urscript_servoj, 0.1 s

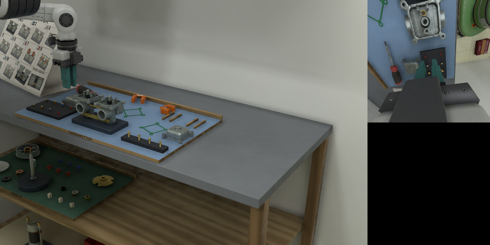R joints -83 81 105 121 -74 -82 50, 636 124 125, 0 -1 -100, -100 1 0, 18. Torso joints 534. Base. Camera -581 -1080 705, 78 48 -39, 53 -85 2
servoj([-1.4526, 1.4092, 1.8400, 2.1203, -1.2966, -1.4303, 0.8758])
rq_move(207)
set_torso([0.534])
set_base([0.000, 0.000, 0.0000])

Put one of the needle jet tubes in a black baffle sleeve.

servoj([-1.5266, 1.4053, 1.8689, 2.0158, -1.2920, -1.3800, 1.0436])
set_base([0.000, 0.000, 0.0001])
